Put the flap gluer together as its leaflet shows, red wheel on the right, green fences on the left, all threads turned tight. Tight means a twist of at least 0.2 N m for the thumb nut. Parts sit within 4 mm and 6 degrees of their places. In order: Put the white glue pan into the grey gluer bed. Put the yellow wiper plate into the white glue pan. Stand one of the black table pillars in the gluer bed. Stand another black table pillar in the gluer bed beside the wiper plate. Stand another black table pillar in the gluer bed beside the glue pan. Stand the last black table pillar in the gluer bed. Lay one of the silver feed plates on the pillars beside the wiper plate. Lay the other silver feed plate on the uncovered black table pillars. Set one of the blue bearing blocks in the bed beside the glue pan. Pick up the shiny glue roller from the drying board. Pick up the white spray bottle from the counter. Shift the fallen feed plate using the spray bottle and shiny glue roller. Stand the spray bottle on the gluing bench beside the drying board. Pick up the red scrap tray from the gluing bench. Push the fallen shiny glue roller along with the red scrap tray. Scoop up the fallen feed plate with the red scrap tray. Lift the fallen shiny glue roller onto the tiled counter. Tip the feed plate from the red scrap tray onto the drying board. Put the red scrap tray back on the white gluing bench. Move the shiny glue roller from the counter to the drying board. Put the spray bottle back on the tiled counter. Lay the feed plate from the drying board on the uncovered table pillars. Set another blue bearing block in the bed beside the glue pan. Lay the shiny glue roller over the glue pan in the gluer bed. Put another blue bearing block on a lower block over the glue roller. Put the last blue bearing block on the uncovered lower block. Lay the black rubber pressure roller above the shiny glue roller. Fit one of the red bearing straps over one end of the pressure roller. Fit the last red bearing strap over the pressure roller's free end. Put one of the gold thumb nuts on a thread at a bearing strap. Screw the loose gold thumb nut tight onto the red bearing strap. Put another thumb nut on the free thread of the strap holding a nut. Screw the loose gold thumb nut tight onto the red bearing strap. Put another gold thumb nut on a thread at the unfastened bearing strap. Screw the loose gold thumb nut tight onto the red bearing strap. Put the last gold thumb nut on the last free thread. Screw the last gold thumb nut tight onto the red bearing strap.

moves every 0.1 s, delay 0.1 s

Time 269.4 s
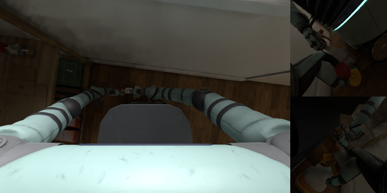C591 R485703256487599505402487513060t513503605i518576605m503576605e560608244 L450718255512599507401512498044t513489605i517432605m504433605e424608235 E500562

hold
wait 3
R500497500t500505500i500495500m500495500 Lt501464489i500522495m501513497
R500496500 Lt501462488i500523495
Ri500495500m500495500 Lm501514497
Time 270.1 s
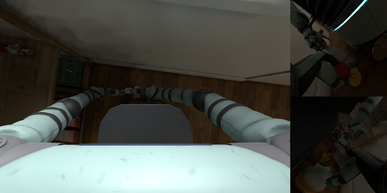C591 R485703257487599505402487516059t513504605i518575605m503575605e561608244 L450718255512599507401512498044t513489604i517432605m504433605e424608235 E500562

Rt500504500i500495500m500495500 Lt503462488
R500498499t500504500i500495500m500495500
Rt500504500i500495500m500495500
Rt500504500i500495500m500495500
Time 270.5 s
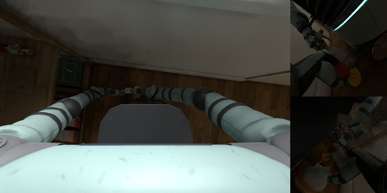C591 R485703257487599505402487516047t513509605i518568605m503568605e561607245 L450718255512599507401512498044t511489604i519433606m504432606e424608235 E500562

Rt500504500i500495500m500495500
Rt500504500i500495500m500495500 Lt506462488m500515496
Rt500504500i500495500m500495500
Rt500504500i500495500m500495500
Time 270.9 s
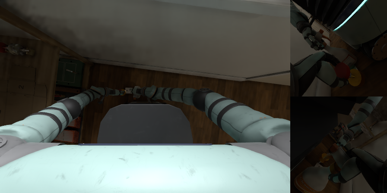C591 R485703257487599505402487516036t513513605i518562605m503562605e561607245 L450718255512599507401512498044t511489604i519433606m504432606e424608235 E500562

Rt500504500i500499500m500495500
Rt500505500m500495500
Rt500501500i500498500m500499500
Rt501514497i500489498m500496498
Rt502526491i499481494m500491496
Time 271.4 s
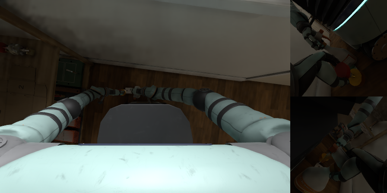C591 R485703257487599505402487516029t513517605i518560606m503558606e561607245 L450718255512599507401512498044t513489605i518432606m504432606e424608235 E500562

Rt503535486i499477491m501488495
Rt502527490i499482493m501490496
Rt502523493i499484495m501491497
hold
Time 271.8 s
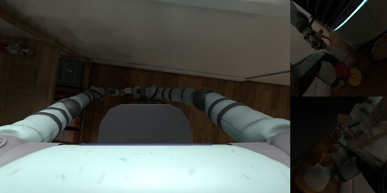C591 R485703256487599505402487516025t513520604i518557605m503558605e561607245 L450718255512599507401512498044t513489605i518432606m504432606e424608235 E500562

hold
hold
R500497500 L498496500
R500495500 L497496500
R500494500 L496497499
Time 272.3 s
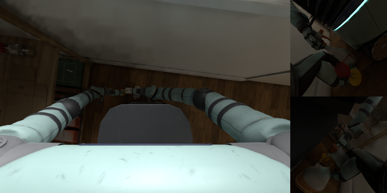C591 R485702256487599505402487515026t513519604i518557605m503558605e561607245 L449718255512599507401512498044t513489605i518432606m504432606e424608235 E500562

R500494500t503527490i499483494m500490496 L496497500
R500495500501499501500t503530488i499481493m500489496 L499496502
R500495501501497501500t504533486i499478491m501488495 L501496503500500501500
R500496502501497500500 L502497503
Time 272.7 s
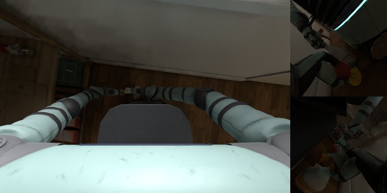C591 R485702257487599505402486514025t513520604i519557605m503557605e562607246 L449718256512599507401512498044t513489605i518432606m504432606e424608235 E500562

R500497503501497500500 L502497504500500501500
R500497502501497500500 L502497504t505462487
R500497502501497500500 L502497504500500501500
R500495502501497500500 L503497504500500502500
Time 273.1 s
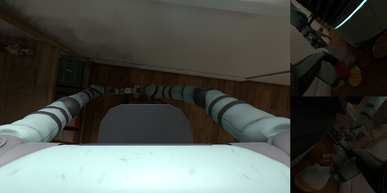C591 R485702258487599506401486509024t513520604i522556605m504557605e561606247 L449718258511599506401511498044t514489605i518432606m504432605e424607236 E500562

R499494502500497500500 L503497504
R499496502500497501500 L502497503500500501500
R500497502501497501500 L502497503500500501500
R500497501501498500500 L501497502t502463487i498524494
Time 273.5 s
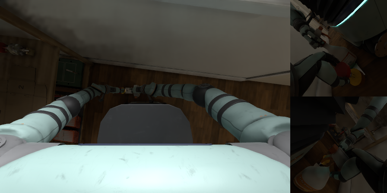C591 R484701259486599506401486505024t513520604i522556605m504557605e560606249 L450718259509599506400509498043t515489605i518432606m504433605e424607237 E500562

hold
hold
Rt505533486
hold
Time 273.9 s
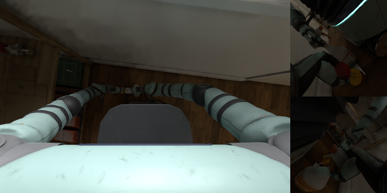C591 R484701259486599506401486503024t513520604i522556605m504557605e560605249 L450718260508599506400508498043t515488605i517432605m503433605e425607238 E500562

R501496499
Lt500463488
hold
hold
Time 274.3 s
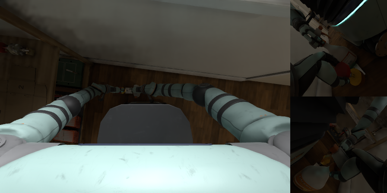C591 R484701259486599506401486503024t514520604i522556605m504557605e560605250 L450718260508599506400508498044t515488605i517432605m503433605e425607238 E500562

hold
hold
R500497500 L501496499
hold
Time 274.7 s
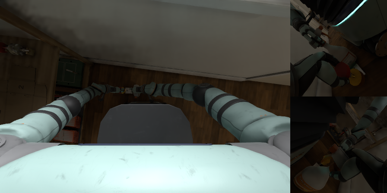C591 R484701259486599506401486503024t514520604i522556605m504557605e560605249 L450718260508599506400508498044t514488605i517432605m503432605e425607238 E500562

L500496499
Rt505533486i495478491
hold
hold
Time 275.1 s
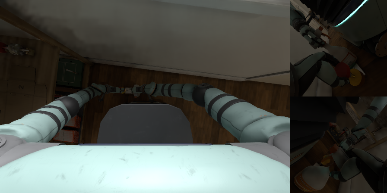C591 R484702259486599506401486503025t515519604i519557605m504557605e560606249 L450718260508599506400508498044t514488605i517432605m503432605e423607237 E500562

R500496501 L501497500
R499496502i499478492
R499497503 L502497501t500463488
R499497503
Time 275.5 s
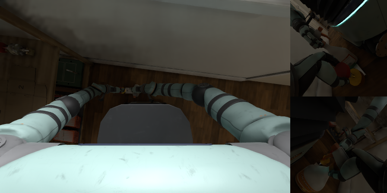C591 R484702260487599506401486503025t518519604i515557605m503556605e559605250 L451718260508599506400508498044t514488605i517432605m503432605e424607237 E500562

R499496503t499533486i502479492 L501497500
R499496503 L501497500
R499496501500500501500t497533486m501490496 L502497500
R499496500500500502500
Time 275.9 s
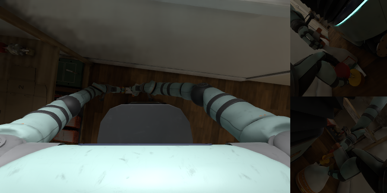C591 R483702261486599506401486503024t519520604i515557605m503556605e558605250 L451718260508599506400508498044t512489604i517432605m503432605e424607237 E500562

R499496500t496533486 L502496500
R499496500501500502500 L502496500
R499496500
R499496499500500502500 L502497499
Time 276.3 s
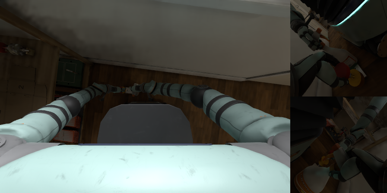C591 R483702261484599506401484503025t516520604i515557605m504557605e558606248 L452718260508600506400508498044t512489604i517432605m503432606e424607237 E500562

R499496499t498532486
hold
L500496500
hold
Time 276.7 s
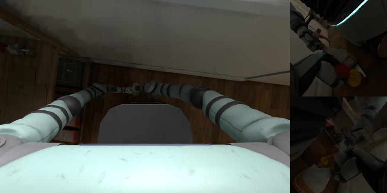C591 R482702261483598506401483503025t511519604i515557605m504558605e558606247 L452718260508600506400508498044t512489604i517432605m503432606e425607237 E500562

Rm500487494
hold
hold
R503496499 L499496500
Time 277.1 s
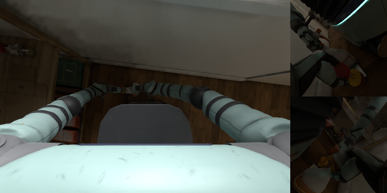C591 R482702261483598506401483503025t510519604i515557605m503558605e558606247 L452718260508600506400508498044t512489604i517432605m503432606e425607237 E500562

R505496499 L498496500
R506496500t504532487i502479492 L497496499
R506496500 L497496499t504463488
R505496497501500501500 L498497498
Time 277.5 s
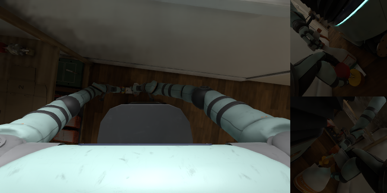C591 R484702261483598506402483503025t510519604i517556605m503558605e560606247 L451718260508599506400508498044t512489604i517432605m503432606e424607237 E500562

R503496494501500502500 L498497496500500499500
R503497493t505533486i498481492m501486494 L498497495501500498500
R503497493500499501500 L498497495
R503497494500499502500t506533486 L498497495
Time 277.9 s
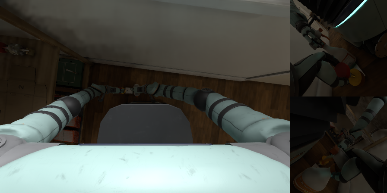C591 R486702259481598506402481503025t510519604i519555605m503558605e562607245 L450718259510599507401510498044t513489605i517432605m503432605e425607237 E500562

R503497494 L498497495500500499500
R502497493501500501500 L498496495501500498500
R502497493501500502500t507533486 L498496495
R503497493 L498497495500500499500
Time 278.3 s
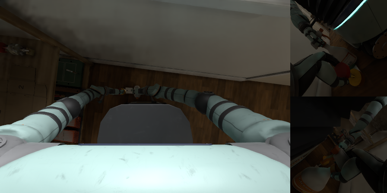C591 R486702256480598507402479502025t510519604i518555605m504558605e564608242 L449718256512599507401512498044t513489605i517432605m503432605e424608236 E500562

R503497494500499501500 L498497495500500499500
hold
hold
hold
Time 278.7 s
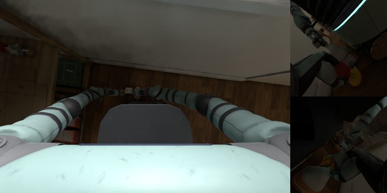C591 R487702254478597506402478502025t513519604i518556605m504558605e565609239 L449718255513599507401513498044t513489605i517432605m503432605e424608235 E500562

R500496499501500501500
hold
hold
hold
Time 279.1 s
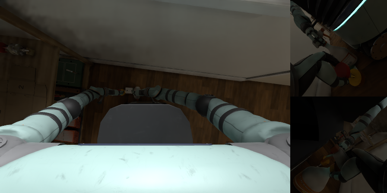C591 R487702254478597507402478501025t513519604i518556605m504557605e565609239 L449718255513599507401513498044t513489605i517432605m503432605e424608235 E500562

R500497500 L501497499
R499497500 L502497499
L502498500e520502508
R499497500 L502498500e522503509
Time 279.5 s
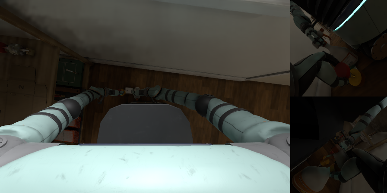C591 R487702254478597507402478501025t513519604i518556605m504558605e564609239 L449718255513599507401513498044t513489605i517432605m503432605e424608235 E500562

R499497500500500501500 Le507501503
R499497500 L502497499e497501499
R499497500500500502500 Le496501499
L502496500e497501499
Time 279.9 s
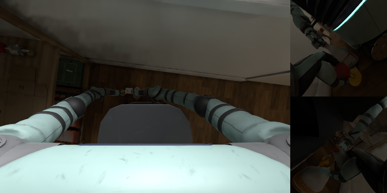C590 R486702255477597507403477501025t513519604i518556605m504558605e563609239 L450719255513599507401513498044t513489605i517432605m503432606e429609237 E500562

R500497499500500502500 Le497501499
L501496500e497501500
R499497500501500502500 L501497500e499502501
R499496500501500503500 L502497500e502502502
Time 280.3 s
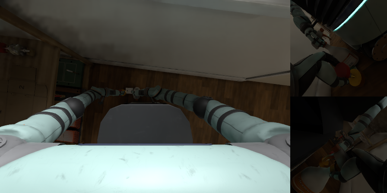C590 R486703255476597506403475501025t514519604i518556605m504558605e562610237 L450719255513599507401513498044t513489605i517432605m503432606e428608236 E500562

R499497500 Le500502501
R499497500500500502500 Le497501500
L501496500e498501500
Le499501500
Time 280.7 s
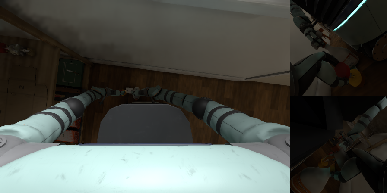C590 R485703255474596507404474501025t513519604i518556605m504558605e562610236 L451719255512599507401512498044t513489605i517432605m503432606e428608236 E500562

Le500501501
Le500501501
Le500501501
L501496499e500501501
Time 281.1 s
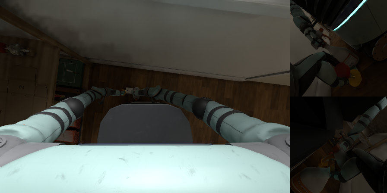C590 R485703255474596507404474501025t514519604i518556605m504558605e562610236 L451719255512599507401512498044t513489605i517432605m503432606e427608236 E500562

Le500501501
Le500502501
Le500502501
Le499502501
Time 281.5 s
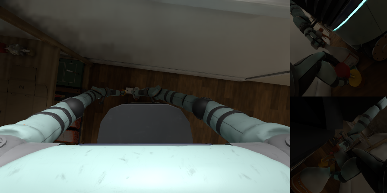C590 R485703255474596507404474501025t514519604i518556605m504558605e562610236 L451719255512599507401512498044t513489605i517432605m503432606e428608236 E500562

Le499502501
Le500502501
Le500502501
Le500502501
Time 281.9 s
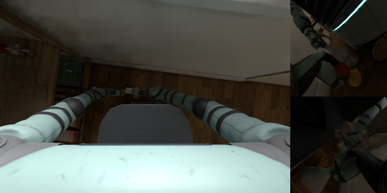C590 R485703255474596507404474501025t514519604i518556605m504558605e562610236 L451719255512599507401512498044t513489605i517432605m503432606e427608236 E500562

Le500502501
Le499502501
Le499501501
Le500502501
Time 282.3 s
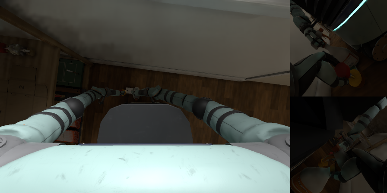C590 R485703255474596507404474501025t514519604i518556605m504558605e562610236 L451719255512599507401512498044t513489605i517432605m503432606e427608236 E500562

Le500502501
Le500502501
Le500501501
Le500501501
Le500502501
Le500502501
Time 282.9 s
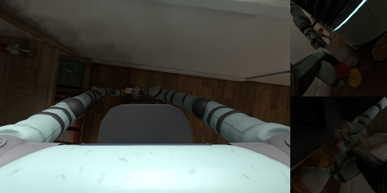C590 R485703255474596507404474501025t514519604i518556605m504558605e562610236 L451719255512599507401512498044t513489605i517432605m503432606e427608236 E500562

R499497501500499502500 L501496499e500502501
R499497502500498502500 Le499502501
L501496499e498501500
R499497501501499502500 Le498502500
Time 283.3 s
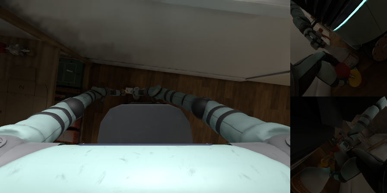C590 R485703255473596506404473500025t514519604i518556605m504558605e561610237 L451719255512599507401512498044t513489605i517432605m503432606e427608236 E500562

R499497502501498502500 L502496499e499502500
R499497502500498502500 Le499502500
R499497501500498503500 Le498501500
R499497501 L501496499e498501500
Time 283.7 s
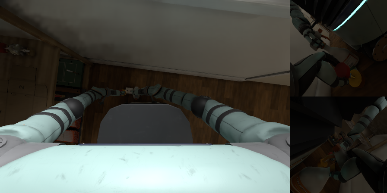C590 R485703256473596505404473498025t514519604i518556605m504558605e560609238 L451719255512599507401512498044t513489605i517432605m503432606e427609235 E500562

R499497502 L502496499t502463488e499501500
R499497501 Le500501501
R499497500501499502500 Le500501501
Le500501501
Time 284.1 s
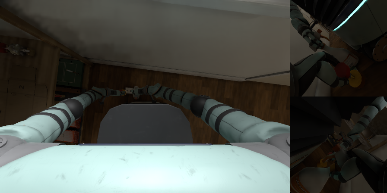C590 R485703257472596505404472497025t514519604i518556605m504557605e559609239 L452719255512599507401512498044t512489604i517432605m503432606e426608235 E500562

R500497500 L501496499500500498500e500501501
Le500501501
Rt502533487 Le500501501
Le500500501
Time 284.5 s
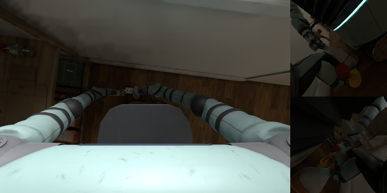C591 R485702256472596505404473496025t514519604i518556605m504557605e560609239 L451719255512599507401512498044t512489604i517432605m503432606e426608235 E500562

Le500500501
Le501501501
Le501501501
Le500501501
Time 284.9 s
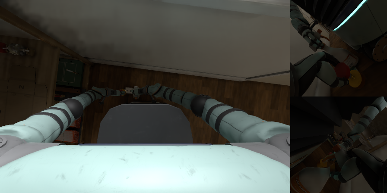C591 R485702256472596505404473496025t514519604i518556605m504557605e560609239 L451719255512599507401512498044t512489604i517432605m503432606e426608235 E500562

hold
hold
R500496500 L501494500
R500495500
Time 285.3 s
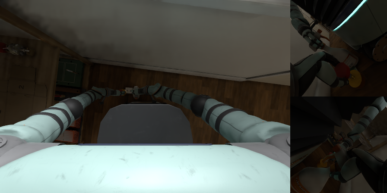C591 R485702256472596505404473496025t513519604i518556605m504558605e560609239 L452719255512599507401512498044t512489604i517432605m503432606e426608235 E500562

L501494499
R499494500 L501493500
R499493500 L501493500
R499492500 L501493500
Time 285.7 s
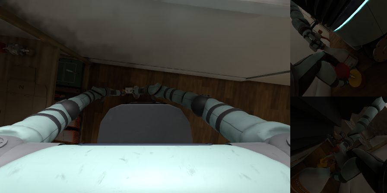C591 R485702256472596506404473496025t512519604i518556605m504558605e560609239 L452718255512599507401512498044t512489604i517432605m503432606e422608234 E500562

R500492499 L501493500t504463488i500523495
R500492500 L500492499
R500492500 L501492499
R500492500 L501493500
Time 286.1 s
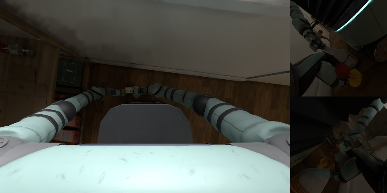C591 R485701257472596506404472496025t511519604i518555605m504558605e562609240 L452717255512599507401512498044t512489604i518432606m503432606e419607232 E500562

R500492500t506533487m500486493 L501493501
R500492500 L501493501
R501493501 L500493501
R500492501 L500492501
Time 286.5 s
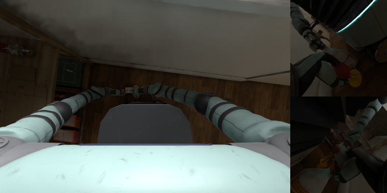C591 R485699257472596506404472496025t512519604i518555605m503558605e564609241 L452715255512599507401512498044t512489604i518432606m503432606e416606232 E500562

R500492501 L501492501t505463487m501515495
R500493501 L501493501
hold
hold
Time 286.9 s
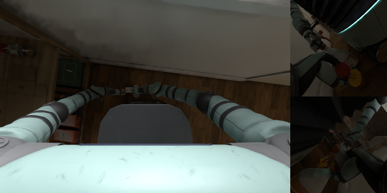C591 R485698258472596506404472496025t513519604i518555605m503558605e565608242 L452714256512599507401512498044t513489604i518432606m503432605e413605232 E500562

hold
hold
hold
R500493500 L501495500
R500492501500500503500 L501494501
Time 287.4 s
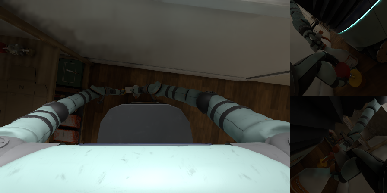C591 R485698258472596506404472496025t513519604i518555605m503558605e565608242 L452713256512599507401512498044t513489604i518432606m504432605e413605232 E500562

R501492501 L501494501
R500492500 L501494501
R500491501 L501492502
R500491503 L501491503
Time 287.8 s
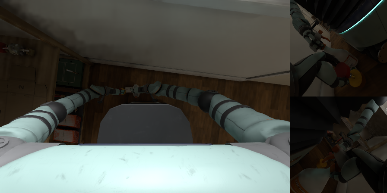C591 R485696258471596506404472496025t513519604i518555605m503558605e567608243 L452712257512599507401512498044t513489604i518432606m504432605e412604232 E500562

R500490504 L502490504
R501491504 L501491504
R501492504 L501492504
R500493503 L501494503
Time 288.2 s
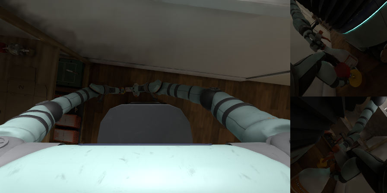C591 R485694260471596506404472496025t513519604i518555605m503558605e568607246 L452710259512599507401512498044t513489604i518432606m504432605e409603232 E500562

R500493502 L501494503
R500493502 L501494503
hold
hold
